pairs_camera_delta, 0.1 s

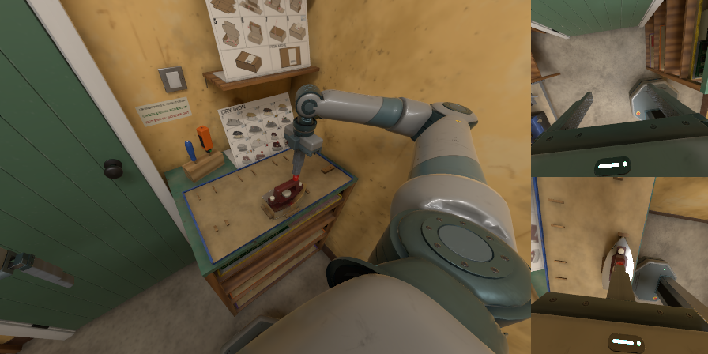R 116 -21 660, 0 71 70, 55 59 -59, 0. L -534 278 398, 0 71 70, 83 -39 40, 128. Base. Head -34 44. Camera 621, 0 -71 -70

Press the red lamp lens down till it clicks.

R: position x=+0 y=+4 z=+4 | L: position x=+0 y=+0 z=+0 rotation rx=+0.0 ry=+0.0 rz=-0.1 | base forward=+0 left=+0 turn_left=+0.0
